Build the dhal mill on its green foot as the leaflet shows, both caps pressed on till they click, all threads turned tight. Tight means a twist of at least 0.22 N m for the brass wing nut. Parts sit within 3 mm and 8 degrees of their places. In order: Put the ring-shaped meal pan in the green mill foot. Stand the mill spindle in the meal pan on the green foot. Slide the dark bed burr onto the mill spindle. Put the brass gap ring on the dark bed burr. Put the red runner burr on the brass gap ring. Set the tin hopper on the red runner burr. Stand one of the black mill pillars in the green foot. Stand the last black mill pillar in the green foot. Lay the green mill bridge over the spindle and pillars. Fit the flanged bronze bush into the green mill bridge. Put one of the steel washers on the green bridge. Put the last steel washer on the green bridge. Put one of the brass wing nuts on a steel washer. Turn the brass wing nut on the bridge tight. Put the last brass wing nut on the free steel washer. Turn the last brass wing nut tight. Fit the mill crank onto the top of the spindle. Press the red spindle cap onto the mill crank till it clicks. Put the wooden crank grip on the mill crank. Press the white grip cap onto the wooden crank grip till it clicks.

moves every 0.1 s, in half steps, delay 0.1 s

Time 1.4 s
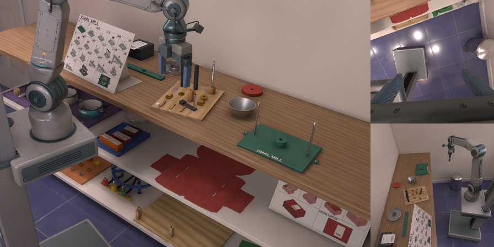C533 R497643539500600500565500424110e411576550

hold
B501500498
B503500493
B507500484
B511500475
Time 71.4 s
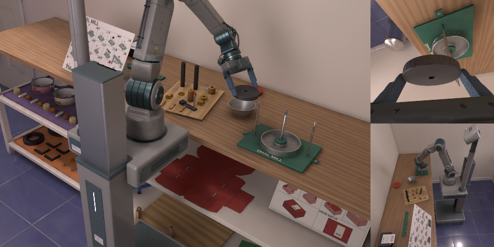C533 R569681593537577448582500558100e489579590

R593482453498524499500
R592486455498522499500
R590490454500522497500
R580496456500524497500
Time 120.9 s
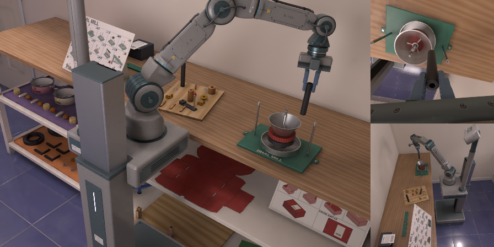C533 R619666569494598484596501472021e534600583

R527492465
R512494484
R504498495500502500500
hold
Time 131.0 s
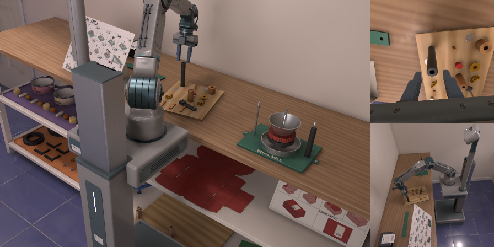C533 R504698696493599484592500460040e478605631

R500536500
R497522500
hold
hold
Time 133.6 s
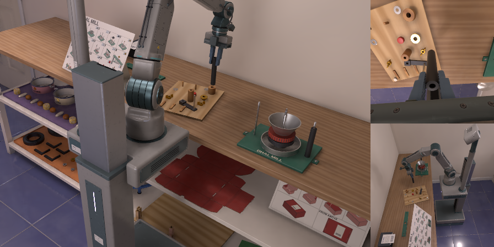C533 R539679649490599486582500443021e488584602

R567476412500510500500
R565474411498510499500e514492476
R565474411498510499500e516496482
R567474412500510500500
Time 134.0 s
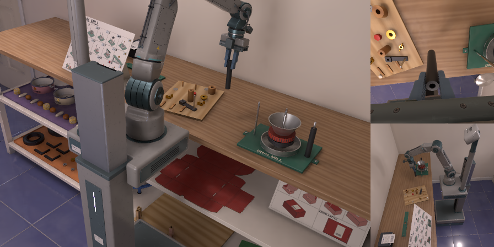C533 R554673630489599487578500437021e492582595

R568476411500510500500
R568476411500510500500
R563476417498508499500
R557478425498508499500
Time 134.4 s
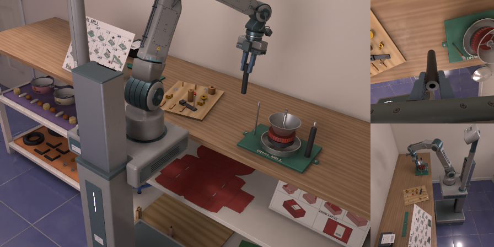C533 R568668611488599488573501431021e497582591

R543484442500506500500
R528488461500504500500
R515494481
R505498494
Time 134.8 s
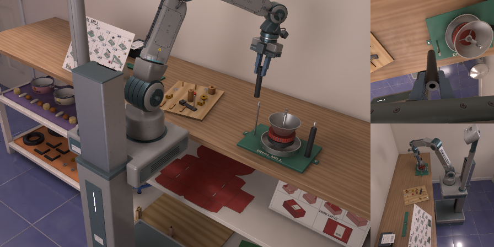C533 R578664599487599489569500428021e502583589

hold
hold
hold
R500502490
R502504481
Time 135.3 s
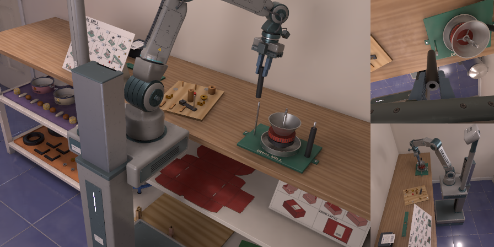C533 R579664598488599488569500428021e503583589

R503506477
R502506481
R501504488
R501502493
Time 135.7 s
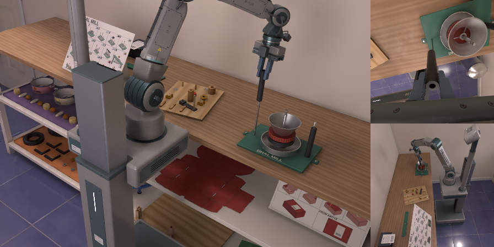C533 R579666593488599488569500428021e503583588

R501506496
R501512498
hold
hold
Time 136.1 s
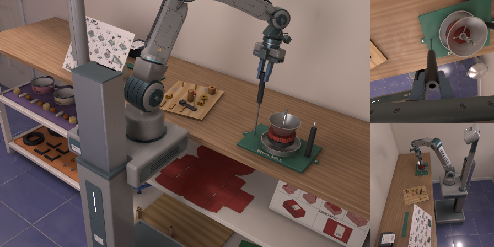C533 R580667593488599488569500428021e504583588

hold
R497504498
R495510496501500498500
R495512496
R495510496501500498500
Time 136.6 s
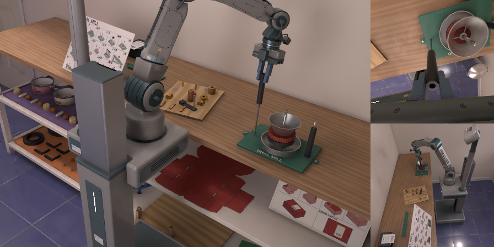C533 R579669592488599489569500428021e504583588

R497510498
R497510498
R498510499
R498508499
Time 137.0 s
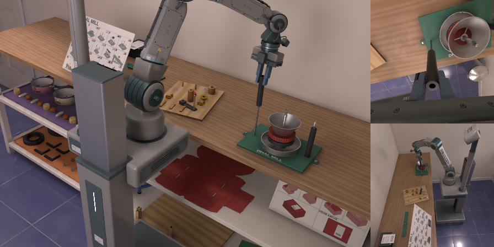C533 R579671592490599490569500428021e503582587

hold
R498502499
hold
hold
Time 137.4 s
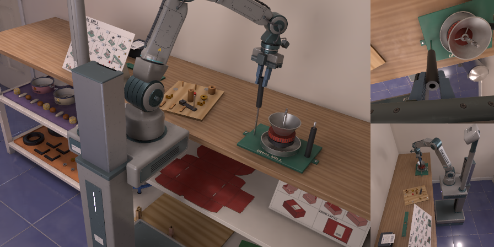C533 R579672592490599490569500428021e504583588

R502508501498500503500
R503520502496500505500
R503532502
R502540501
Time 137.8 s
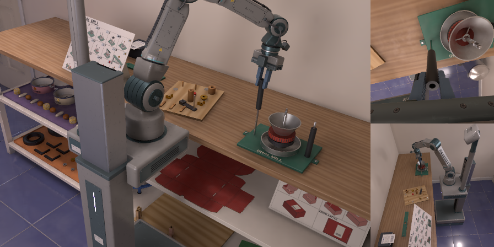C533 R579675593488599488569500428021e505584589

R500550500
R500558500
R500562500e520520523
R500562500
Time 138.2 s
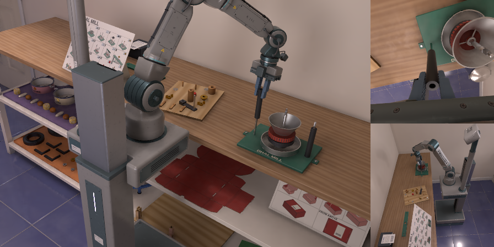C533 R580687593487599488569500428021e509587592

R499562502
R500560500
R500554500
R500544500
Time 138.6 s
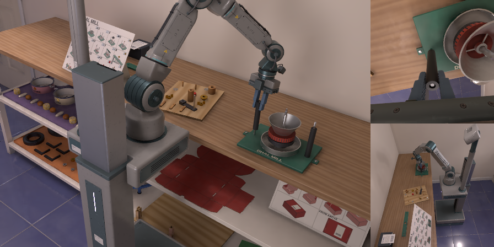C533 R580700593488599488569500428021e514591597

R500530500
R498518499
R500508500
hold
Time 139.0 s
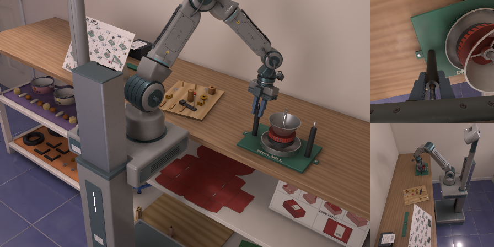C533 R580706593488599488569500428021e517594598

hold
R500500500
R500500500500500500510
hold
hold
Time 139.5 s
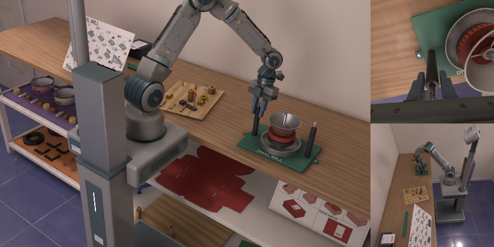C533 R580706593488599488569500428031e518594598

hold
R497478500500502500500
R497454500499506502500
R496426505498510503500
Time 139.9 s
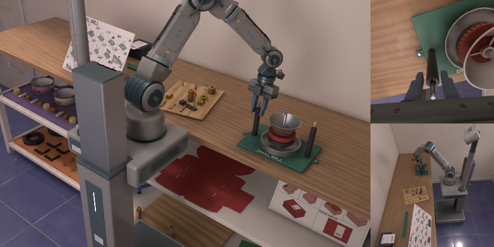C533 R579703593487598488568500427031e517594598

R491412511498516503500
R475410529498522506500
R457422545497526508500
R442452567497524508500
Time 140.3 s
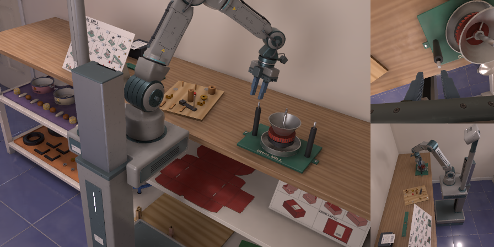C533 R575685597482598489558501419031e510588595

R435484579498522506500e459490516
R430508582498522506500e466496524
R429518584498520506500e470500525
R430524582498518506500
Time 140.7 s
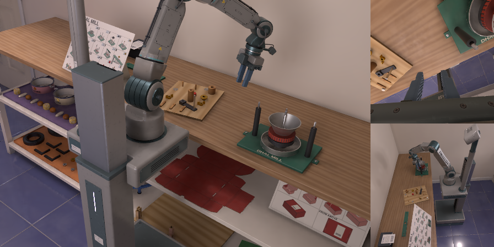C533 R561682613476597490543501410031e501585597

R430524582499518504500
R430524582499518504500
R430524582499518504500
R430524582499518504500
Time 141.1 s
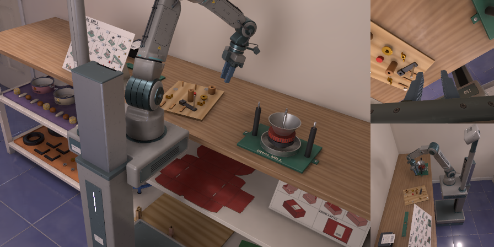C533 R546687631472596492531501405031e495586603

R430524582499518504500
R430524582499516504500
R430524582499516504500e476516537
R430522582499518507500e475518539
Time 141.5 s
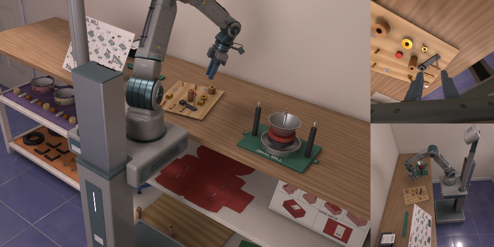C533 R531692649468595494519500402031e490588609

R430522582501518506500
R432524584499518504500
R430524582501520506500
R430522585502520507500
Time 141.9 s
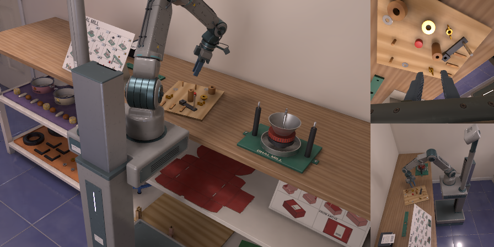C533 R516697667464593498505500400031e485593617

R432522584503522505500
R430524585503522505500
R430524585503522505500
R432524584502522507500e473532535
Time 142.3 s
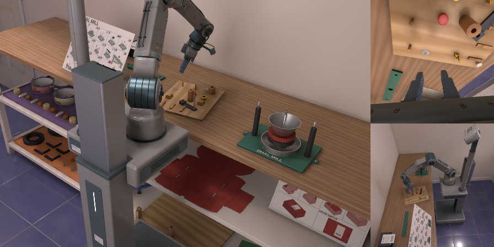C533 R500702685460591505489501401031e481598624

R432522584503522505500
R430522585503522505500
R430522585503522505500
R432524584503522505500
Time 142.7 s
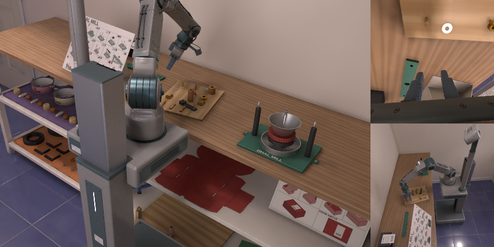C533 R485707703457589513473501404031e475605631

R432524584503522505526
R432524584503522505500
R433524585503520505500e468548534
R433524585503518505500e468554534
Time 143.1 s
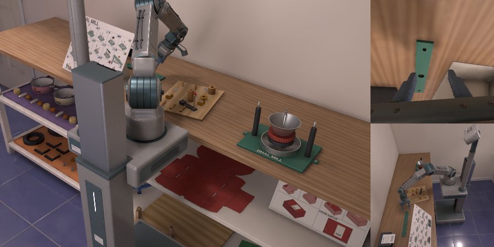C533 R470712721456587521458501409057e470613638

R433526582503518505500e470560535
R441532575503520505500
R448536566503520505500
R467532545503518505500
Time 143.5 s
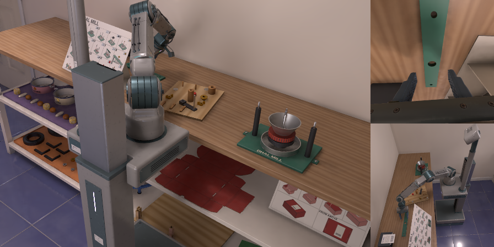C533 R456719738456585529446500416057e463626645

R485524522502514504500
R498512506502508501500
R502504501
hold
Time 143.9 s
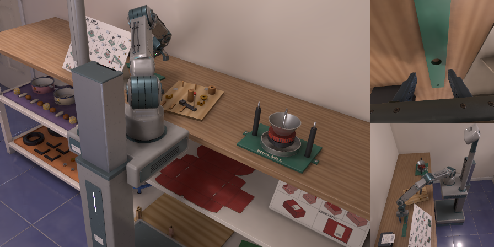C533 R453723742457584533439500421057e461632648

hold
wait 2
R495510493
R489518489
R489522491
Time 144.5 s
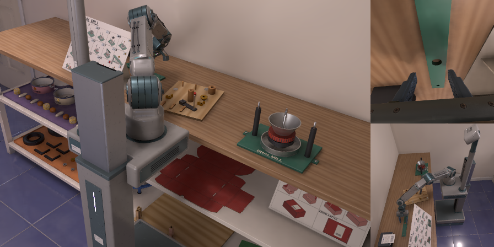C533 R453724742457584533439500421057e461632648

R497520498
R501518498
R500514500
hold
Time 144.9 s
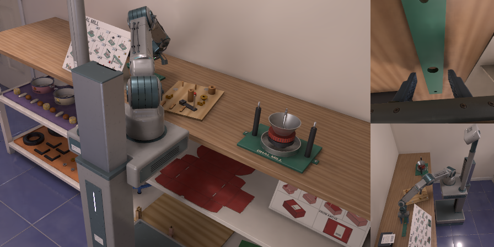C533 R451728741457584533439500421057e461633648

R500502500
R503500500502500501460
R501500498502500501460
R500500500500500500460
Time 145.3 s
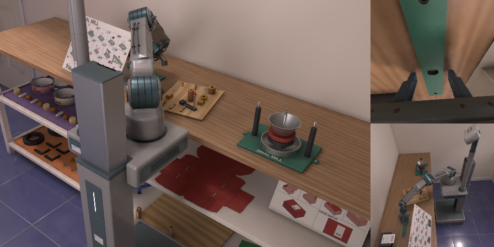C533 R451729741457584533439500421046e461633648

R500498500500500500490
R500498500500502500490
R500498500500502500490
hold
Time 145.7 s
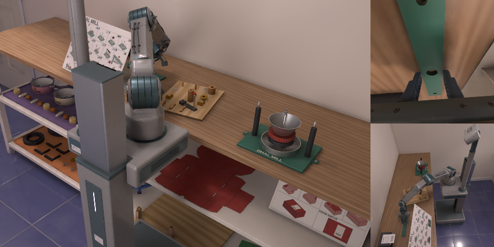C533 R451729741457584533439500421040e461633648

R500498500500500500500
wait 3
R507480495
R514462486
R537450463
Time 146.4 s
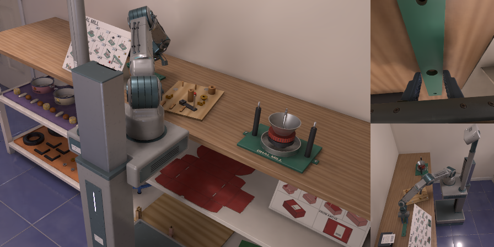C533 R452728740457584533438500421040e461633648

R561450439e522432469
R577458425
R578468421
R577474418
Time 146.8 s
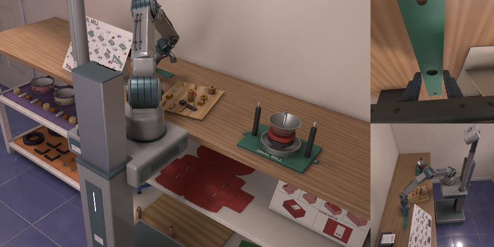C533 R465719727457584534438500421040e465619642

R579474419500498500500
R580476418
R580476418e536460467
R579476419e533464468
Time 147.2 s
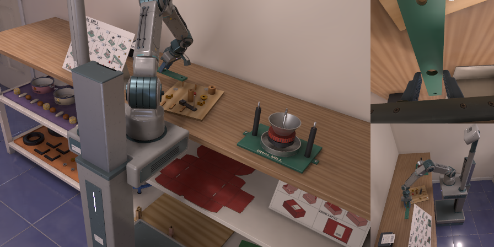C533 R481715710457584533439500421040e474608634

R579476419e536468467
R580476418
R580476418
R579476419
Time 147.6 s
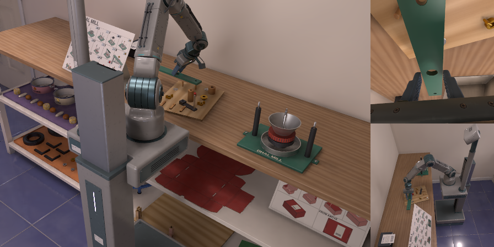C533 R498710693457584533439501421040e481601627

R579476419499500502500
R579476419
R580478418
R579476419e533490475
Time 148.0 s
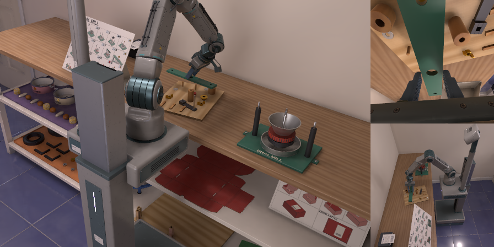C533 R515706677457584533439500421040e490596620

R579476419
R578476421500498500500
R579478419
R579478419
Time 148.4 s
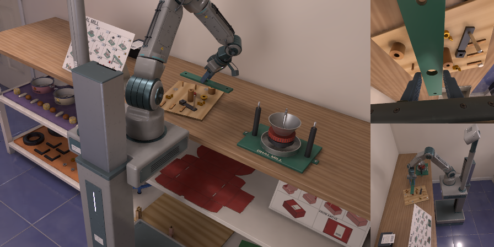C533 R532702659457584532440500420040e497594614

R578476421
R578476421
R578478421e541508484
R578478421e542512485
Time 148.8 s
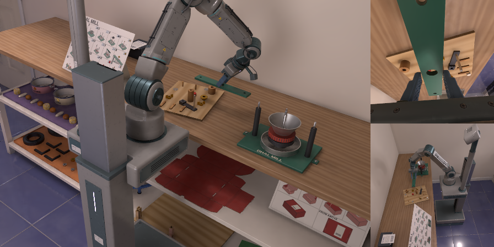C533 R549698642457584533440500420040e506594608

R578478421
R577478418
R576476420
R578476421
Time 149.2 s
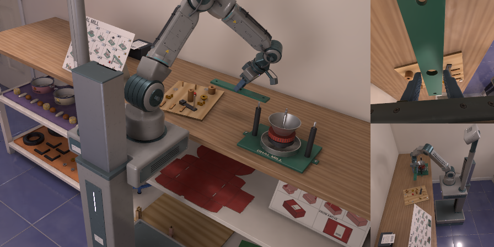C533 R566694625457584533440500420040e516596604

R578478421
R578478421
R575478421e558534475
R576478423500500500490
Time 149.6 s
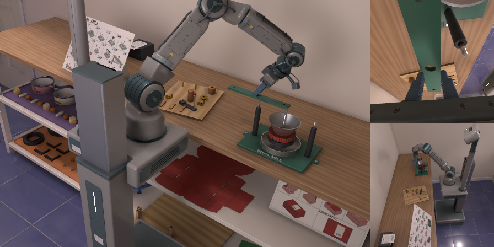C533 R582689609457584533440500420030e527601598

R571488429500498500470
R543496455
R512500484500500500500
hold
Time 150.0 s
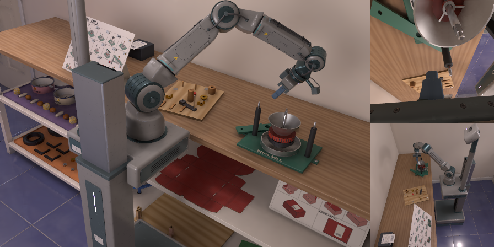C533 R594687596456584533441500420000e538608592

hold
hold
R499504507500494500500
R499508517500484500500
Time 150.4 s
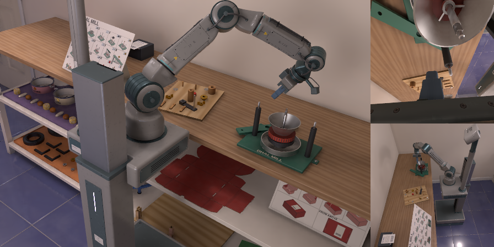C533 R594687596456584532441500419000e538608592

R501516524500476500500
R502524527500470500500
R499530527500466500500
R497536526500464500540
